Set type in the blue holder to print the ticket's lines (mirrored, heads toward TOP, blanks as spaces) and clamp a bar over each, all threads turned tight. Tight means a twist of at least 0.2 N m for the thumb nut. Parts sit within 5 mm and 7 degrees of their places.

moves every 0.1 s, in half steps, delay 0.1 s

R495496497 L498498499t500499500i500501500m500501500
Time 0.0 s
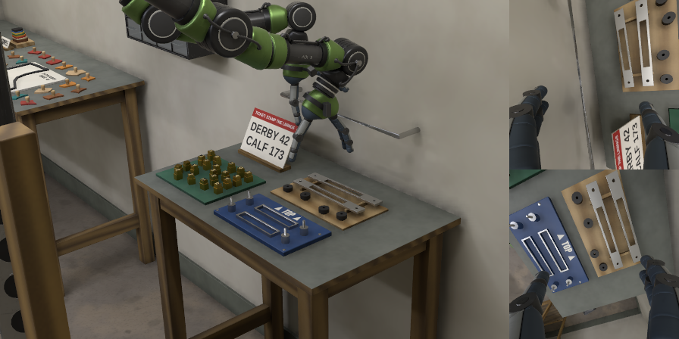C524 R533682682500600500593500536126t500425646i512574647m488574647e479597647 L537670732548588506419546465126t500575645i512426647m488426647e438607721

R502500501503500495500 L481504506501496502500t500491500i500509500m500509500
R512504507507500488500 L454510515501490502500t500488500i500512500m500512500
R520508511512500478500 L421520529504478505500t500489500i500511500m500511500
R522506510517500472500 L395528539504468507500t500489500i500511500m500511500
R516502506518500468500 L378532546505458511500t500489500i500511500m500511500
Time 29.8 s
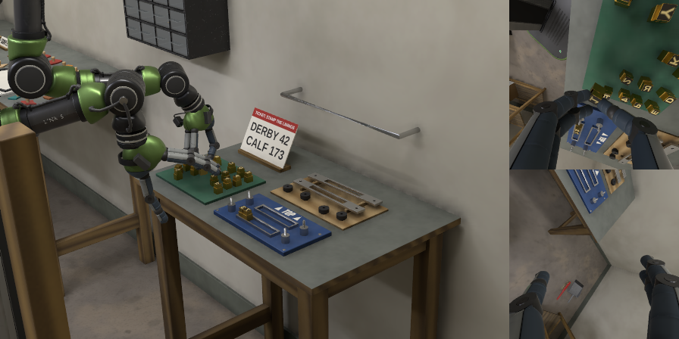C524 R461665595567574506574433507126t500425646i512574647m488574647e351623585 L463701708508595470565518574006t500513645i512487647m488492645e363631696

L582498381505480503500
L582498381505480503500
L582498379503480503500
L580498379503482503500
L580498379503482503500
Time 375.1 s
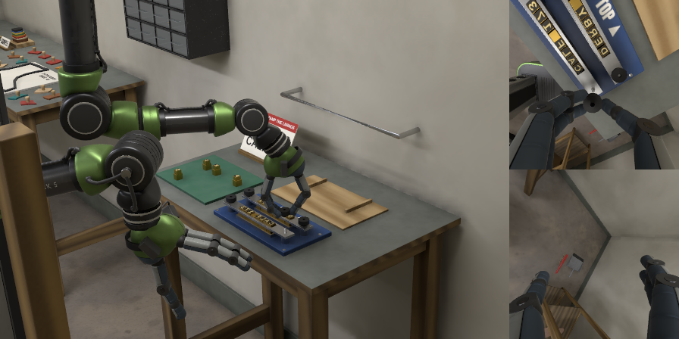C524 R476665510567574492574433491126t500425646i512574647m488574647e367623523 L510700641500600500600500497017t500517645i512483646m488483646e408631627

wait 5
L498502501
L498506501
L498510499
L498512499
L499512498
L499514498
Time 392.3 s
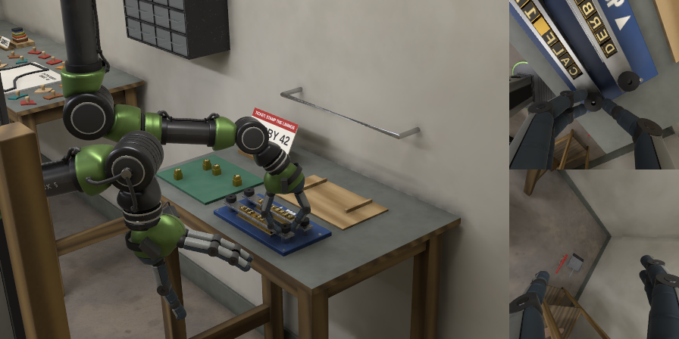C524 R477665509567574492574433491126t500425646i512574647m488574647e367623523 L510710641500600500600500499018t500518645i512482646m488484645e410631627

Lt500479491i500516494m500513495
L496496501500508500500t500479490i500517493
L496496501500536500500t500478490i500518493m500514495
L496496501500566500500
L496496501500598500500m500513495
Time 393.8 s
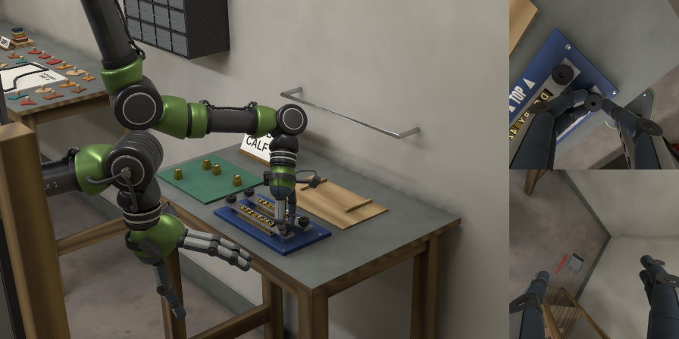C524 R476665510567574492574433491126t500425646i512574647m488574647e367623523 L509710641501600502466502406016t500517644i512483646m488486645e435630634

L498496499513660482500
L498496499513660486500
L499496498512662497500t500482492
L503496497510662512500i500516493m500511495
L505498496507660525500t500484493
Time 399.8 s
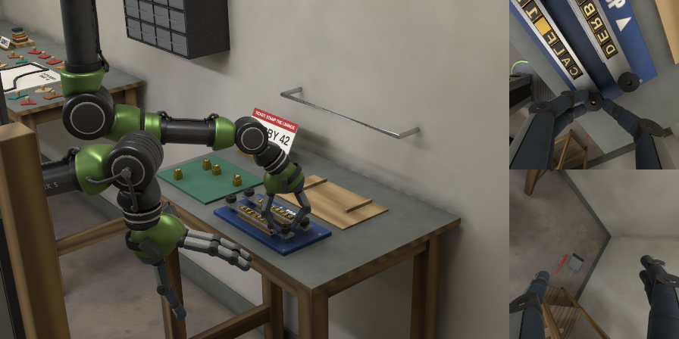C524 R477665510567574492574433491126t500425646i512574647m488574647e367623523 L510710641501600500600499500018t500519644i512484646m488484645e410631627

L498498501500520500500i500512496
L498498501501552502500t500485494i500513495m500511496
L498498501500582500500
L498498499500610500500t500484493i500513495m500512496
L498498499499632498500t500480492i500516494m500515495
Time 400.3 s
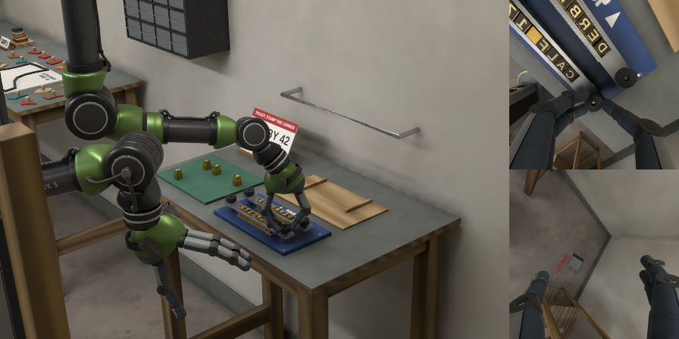C524 R477665510567574492574433491126t500425646i512574647m488574647e367623523 L509710641499600500596501474017t500519644i512484646m488484645e412632627

L498498499498648499500t500478490i500518493m500516494
L500498500498658499500
L500498500496662499500i500517493
L500496500496662499500
L500496500496662501500
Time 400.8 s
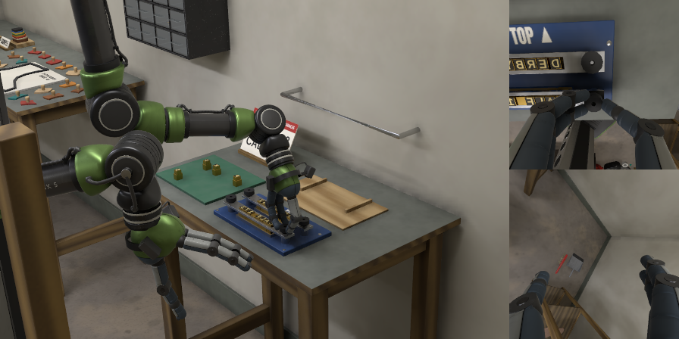C524 R476665510567574492574433491126t500425646i512574647m488574647e367623523 L509710641500600502540501408016t500518644i512485646m488485645e423631630

L500496500498662501500
L498496499503662495500
L498498499509660487500
L496498499513658482500
L496498499515658481500
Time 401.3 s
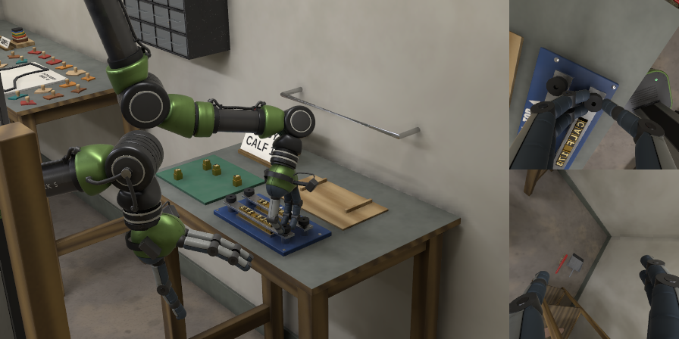C524 R477665510567574492574433491126t500425646i512574647m488574647e367623523 L509710641504600502438504422016t500518644i512486646m488485645e438629634

L498496499514660490500
L500498500513662502500m500517493
L504498499511660518500
L506500498510658526500
L504500499511658524500
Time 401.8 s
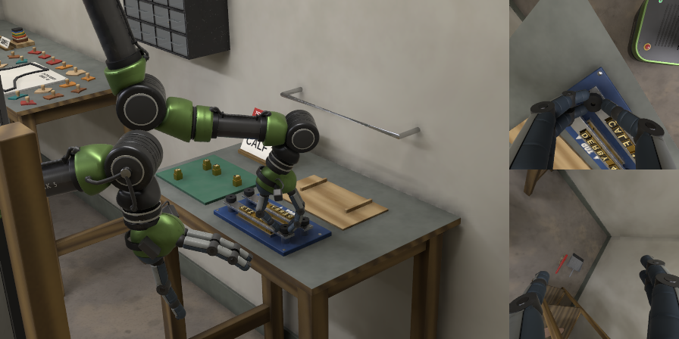C524 R476665510567574492574433491126t500425646i512574647m488574647e367623523 L509710641511599499402511517016t500517643i512485646m488484646e437629630

L504500499509660516500
L501500498506662507500
L499500498505664503500
L499500498504664499500
L499500498504664499500
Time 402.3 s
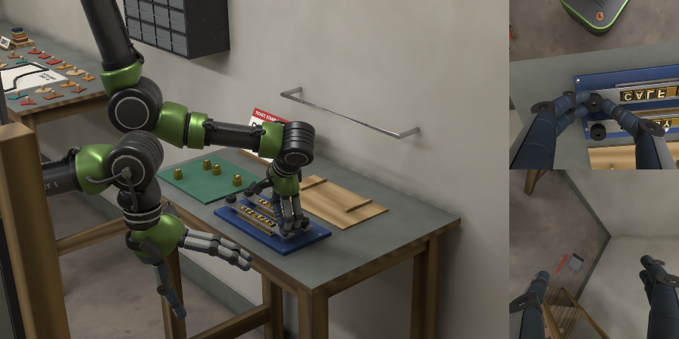C524 R477665510567574492574433491126t500425646i512574647m488574647e367623523 L509710641500600499468501595016t500519644i512486645m488486645e432630628

L499500498501664498500
L499500498501664498500t500481493i500513495m500513495
L499500498503652497500t500492497i500506498m500506498
L499500498503634495500t500501500i500499500m500499500
L499500498503618495500t500501500i500498500m500498500
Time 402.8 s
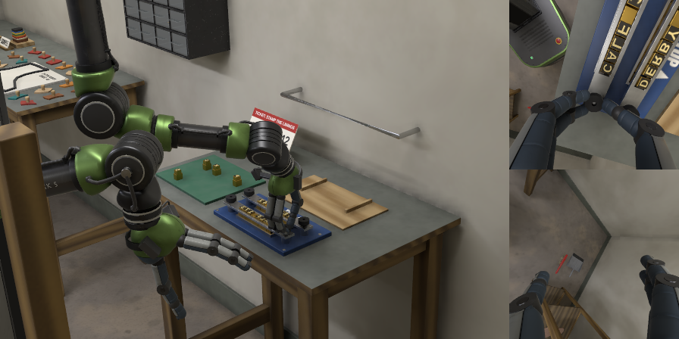C524 R476665510567574492574433491126t500425646i512574647m488574647e367623523 L509710641498600499569502572016t500519644i512486645m488486645e415632628

L500500500501586496500t500502500i500497500m500497500
L501500502501552496500t500502500i500496500m500496500
hold
hold
L500498500i500496500m500496500
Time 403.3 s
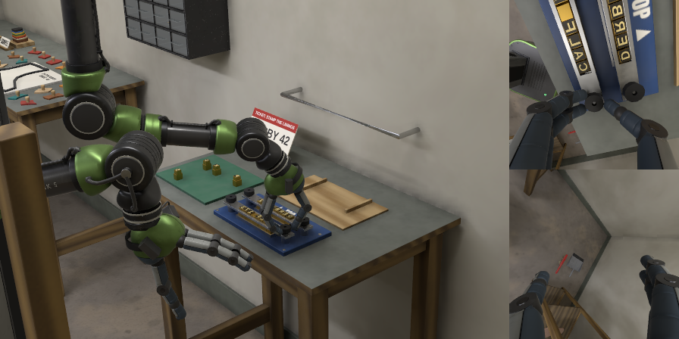C524 R476665509567574492574433491126t500425646i512574647m488574647e367623523 L509711641499600500597500525024t500523644i512481646m488482645e410631627

Li500495501m500496501
L500498500499498498500t500501501m500496501
L498496499500474500500t500502501m500497501
L498494499500442500500
L499492498500412500500i500499500
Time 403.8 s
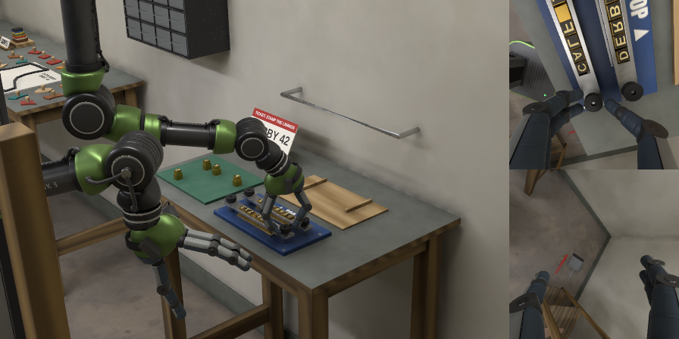C524 R476665510567574492574433491126t500425646i512574647m488574647e367623523 L509711641500600500596500527030t500524645i512477646m488477646e410631627

L500494500500384500500
L501496502502364499500m500499500
L503496503502350499500
L503496503504342499500
L502496501504340499500
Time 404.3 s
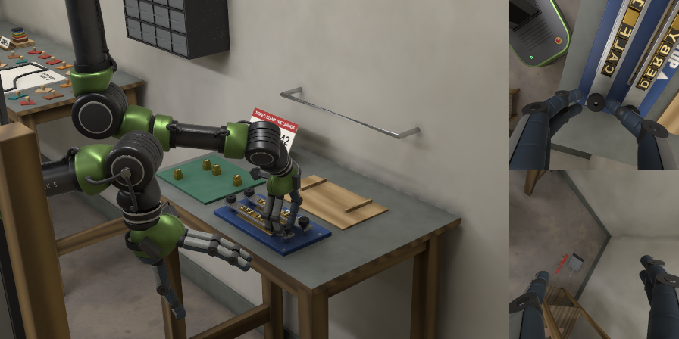C524 R476665510567574492574433491126t500425646i512574647m488574647e367623523 L509710641499600499543502590032t500525645i512476647m488476646e420632628

L501496502504338499500
L500496500502338501500
L498498501500338500500
L496498499496340493500
L494498500491342484500
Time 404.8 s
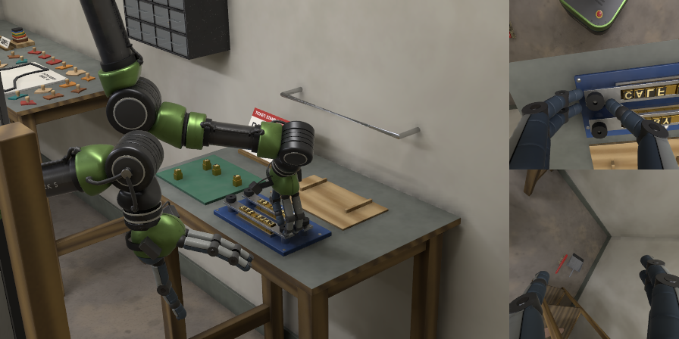C524 R477665510567574492574433491126t500425646i512574647m488574647e367623523 L510710641502600500440501580032t500525645i512476647m488476646e438629628

L492498500490342478500
L492496500490342478500
L494498502488342489500
L496498501486342502500
L501498502484342517500
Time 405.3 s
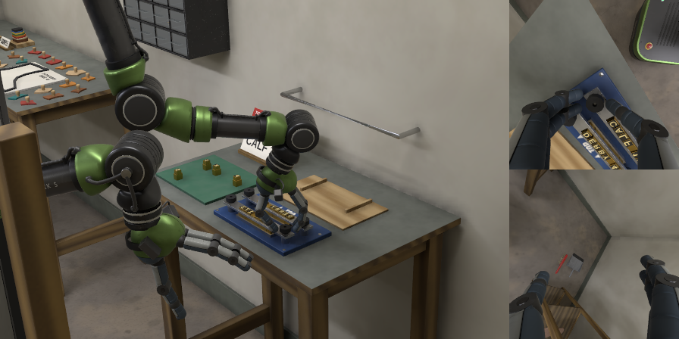C524 R476665510567574492574433491126t500425646i512574647m488574647e367623523 L509710641514599502401514496032t500525645i512476647m488476646e436629630

L502498501482344526500
L502498499484342523500
L499498498489342513500
L497496497493340506500
L495496497496338501500
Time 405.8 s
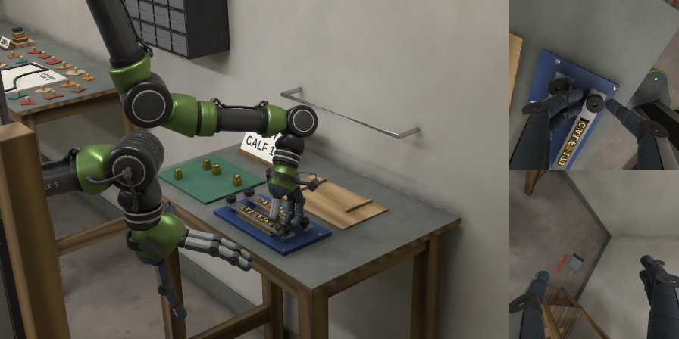C524 R477665510567574492574433491126t500425646i512574647m488574647e367623523 L510710641501600501456502410032t500525645i512476647m488476646e437629634

L495496497498338499500
L495498497498338499500
L498498499499338498500
L498498499499340498500t500496500i500504500m500504500
L500498500501354496500t500495500i500505500
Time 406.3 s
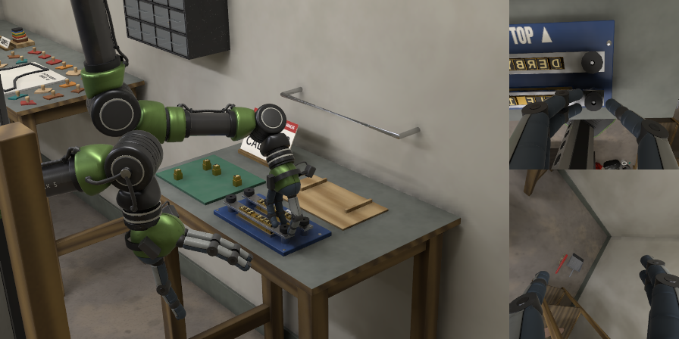C524 R476665510567574492574433491126t500425646i512574647m488574647e367623523 L509710641499600500559501420032t500525645i512476647m488476646e420632629

L500498500501368496500i500505500m500504500
L502498499501388496500t500498500i500505500m500504500
L501498498501424496500t500501500i500505500m500504500
L501498498501458496500t500501500m500504500
Lt500495498i500502499m500502499
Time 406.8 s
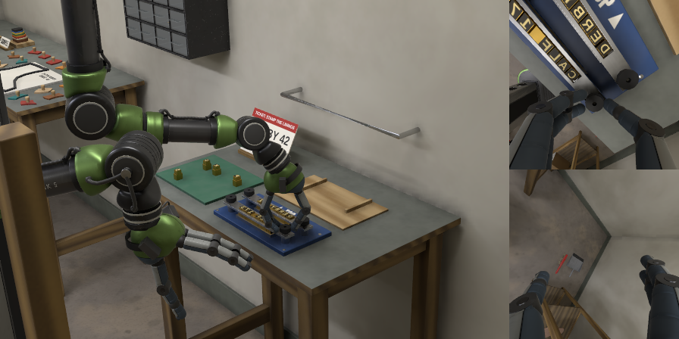C524 R476665510567574492574433491126t500425646i512574647m488574647e367623523 L509710641499600500600501496023t500522646i512483647m488482646e410631627

Lt500486496i500508497m500507498
Lt500479491i500514494m500513495
Lt500480491i500516493m500514494
L498498499500508500500t500486494i500512495m500510496
L498498499500536500500i500513495
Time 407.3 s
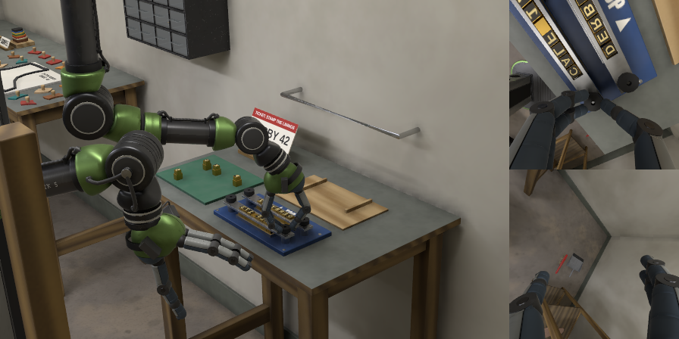C524 R477665510567574492574433491126t500425646i512574647m488574647e367623523 L510710641500600500600500500015t500517644i512484646m488485645e410631627

L498498499500566500500t500487496i500512496m500509497
L498498499500596500500t500484494i500514495m500511496
L498498499500620500500t500482492i500515494m500513495
L498500499498640499500t500480491i500516494
L499498498498652499500i500515494
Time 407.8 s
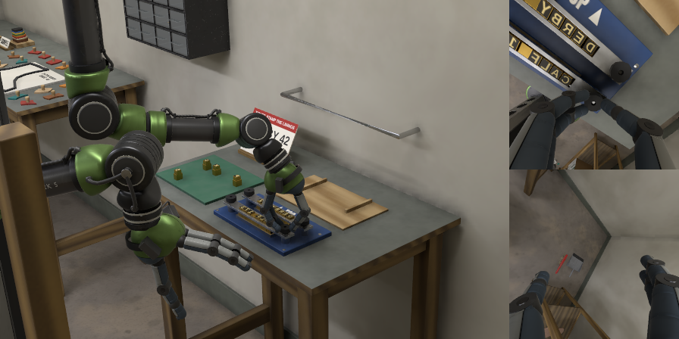C524 R477665510567574492574433491126t500425646i512574647m488574647e367623523 L509710641499600501591501458015t500518644i512485646m488486645e413632627

L498498499498660499500t500481492
L498498501498662499500t500482492m500512495
L498498501496662501500
L500498500497662503500
L498498501500662500500
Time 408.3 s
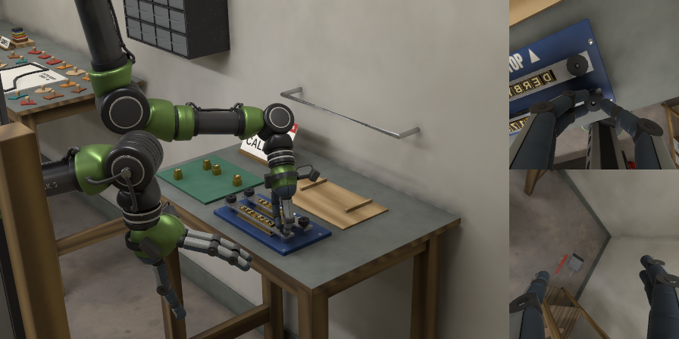C524 R476665510567574492574433491126t500425646i512574647m488574647e367623523 L509710641501600501509501400015t500517644i512485646m488485645e428631632

L498498501506660492500
L496498499512658484500
L496498499515656481500
L498498501516658485500
L500498500513660496500
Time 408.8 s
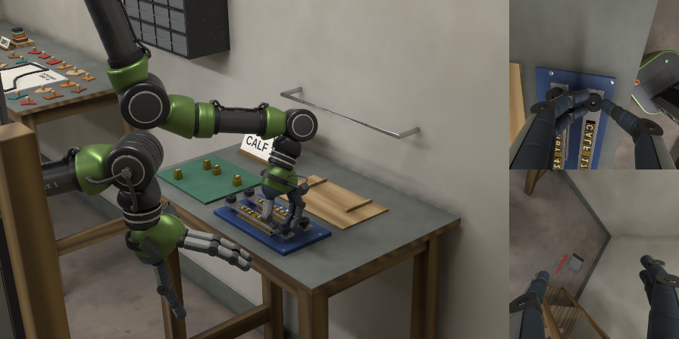C524 R476665510567574492574433491126t500425646i512574647m488574647e367623523 L509710641511599502412511454015t500517644i512485646m488485645e437629632

L502498501513658509500t500480491i500518492m500515493
L504500501510654522500m500516493
L506500500510644526500
L504500499508626521500
L504500499505606511500
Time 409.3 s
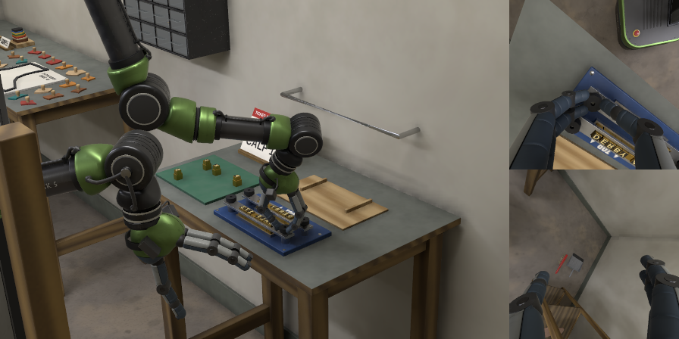C524 R476665510567574492574433491126t500425646i512574647m488574647e367623523 L509710641505600499410505544014t500517643i512485646m488485645e440629629

L501500498504586505500
L498498499499488498500m500513495
hold
hold
hold
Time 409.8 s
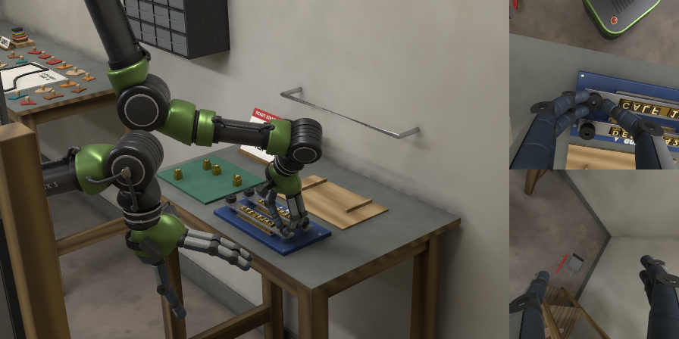C524 R476665510567574492574433491126t500425646i512574647m488574647e367623523 L509710641501600498428502570015t500518644i512485646m488486645e439629628

hold
L499500498504512501500
L499500498504526501500
L501500498504538501500
L499500498504544501500
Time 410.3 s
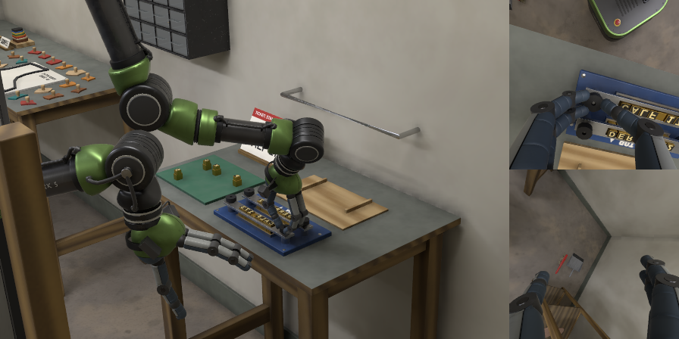C524 R477665510567574492574433491126t500425646i512574647m488574647e367623523 L509710641500600499427501569015t500518644i512485645m488486645e439629628

L499500498502548499500
L499500496502548499500
L499500496502536499500
hold
L497500497500512500500
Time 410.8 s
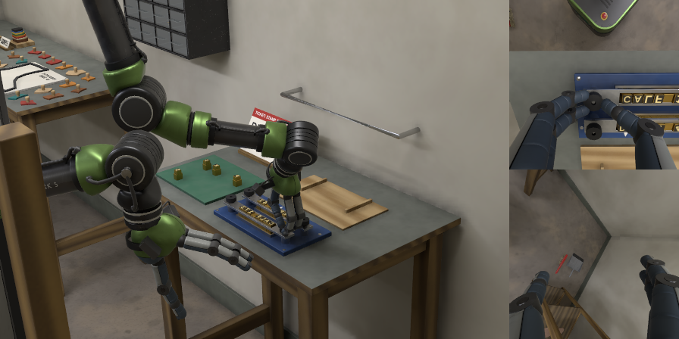C524 R477665510567574492574433491126t500425646i512574647m488574647e367623523 L510710641500600500450500587015t500518644i512484646m488487645e436630628

L497500497
hold
hold
L498498499500500500500
hold
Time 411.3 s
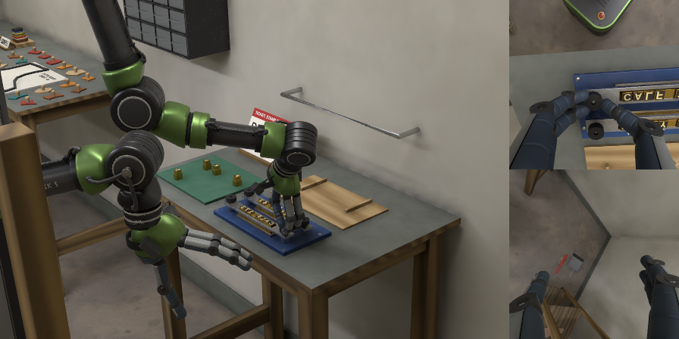C524 R477665510567574492574433491126t500425646i512574647m488574647e367623523 L510710641500600500453500588015t500518644i512484646m488487645e435630628

hold
hold
L498498499500500500500
hold
hold
hold
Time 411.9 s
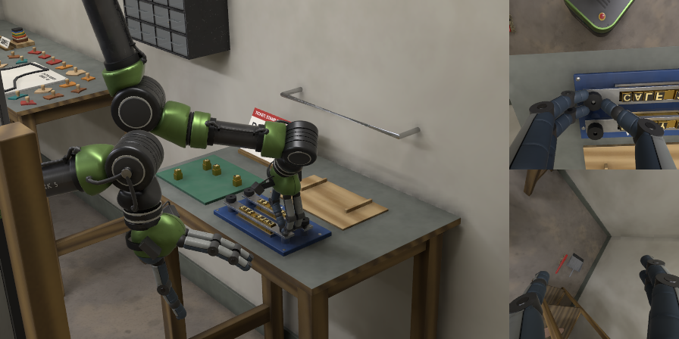C524 R477665510567574492574433491126t500425646i512574647m488574647e367623523 L510710642500600499451500587015t500518644i512484646m488487645e436630628

Lm500511496
Lt500490496i500509497m500505498
Lt500501500i500500501m500499500
Lt500502500i500499500m500498500
Lt500503500i500498500m500497500
Lt500503500i500497499m500496500
Lt500503500i500496500m500496500
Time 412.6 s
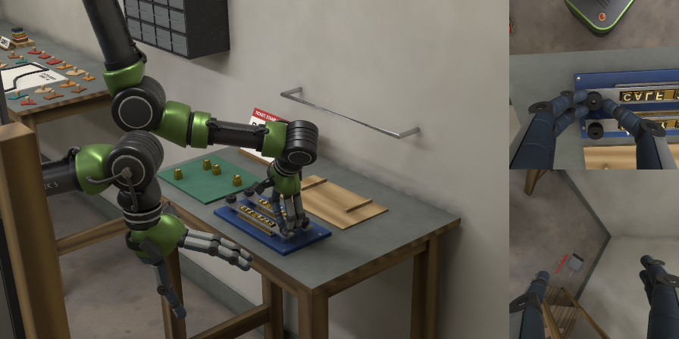C524 R477665510567574492574433491126t500425646i512574647m488574647e367623523 L510710641499600499452500587020t500521644i512482646m488485645e436630628

Li500497500m500497500
Lt500499500m500498500
Lt500499500i500498500m500497500
Lt500500501i500498500m500496501
Lt500502501i500497500m500496501
Lm500497501
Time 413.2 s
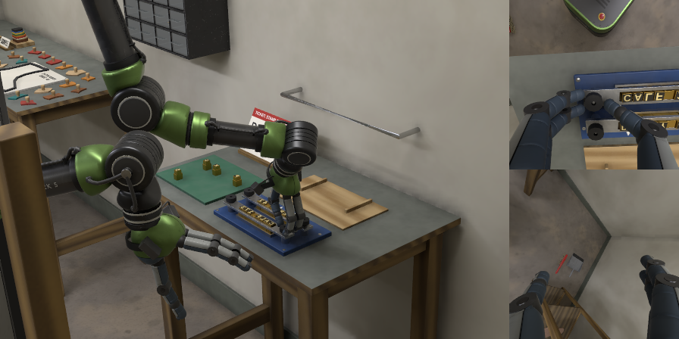C524 R477665510567574492574433491126t500425646i512574647m488574647e367623523 L509710641500600500452500588028t500523645i512477646m488479646e436630628

Lm500498501
Lt500501500
Lt500501500
L498484501502502499500m500499500
L498462501501504498500
L484440494501506496500
L460424482498506492500t500502500i500499500m500499500
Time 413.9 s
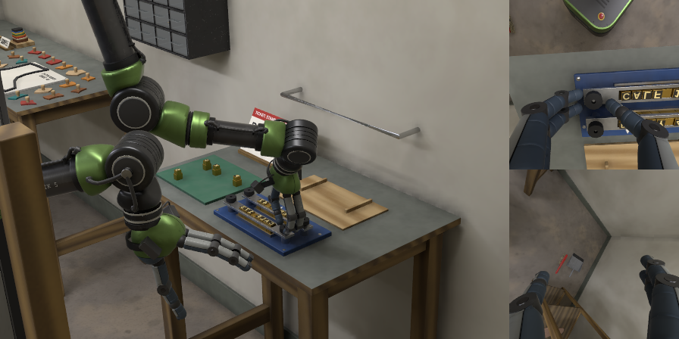C524 R477665510567574492574433491126t500425646i512574647m488574647e367623523 L510708641500600500453500588032t500525645i512476646m488476647e435630628

L429424470497510488500t500509500i500491500m500491500
L407430458497512484500
L392440452496514480500m500493500
L386446450496514478500
L388450449496512480500
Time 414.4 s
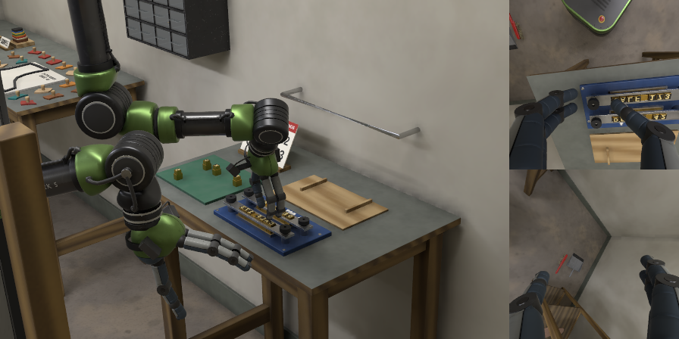C524 R476665510567574492574433491126t500425646i512574647m488574647e367623523 L498695636508600499459505591048t500533645i512468646m488468647e415632628

L392454452495510483500
L409462460496508487500
L431472470
L457482481498504494500
L476490490
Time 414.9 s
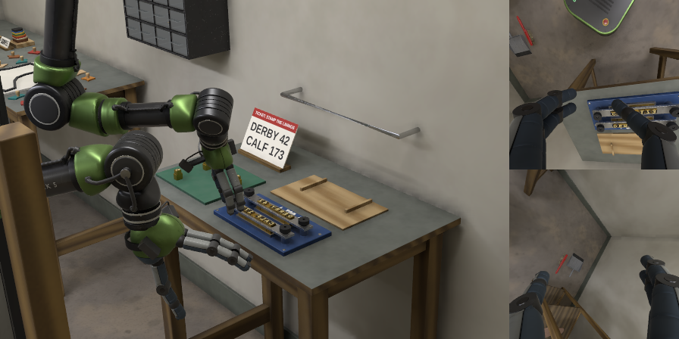C524 R476665510567574492574433491126t500425646i512574647m488574647e367623523 L478686627520598496466511593050t500534645i512467646m488467647e390628635

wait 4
L500500500
hold
L502500499
hold
L501500498
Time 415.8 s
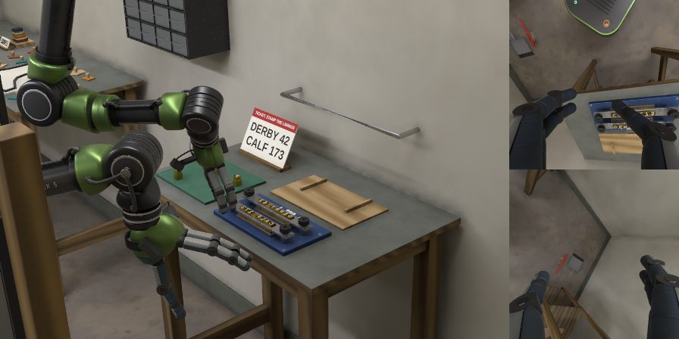C524 R476665510567574492574433491126t500425646i512574647m488574647e367623523 L476685625521598495467512594050t500534645i512467646m488467647e388627637

hold
hold
hold
hold
hold
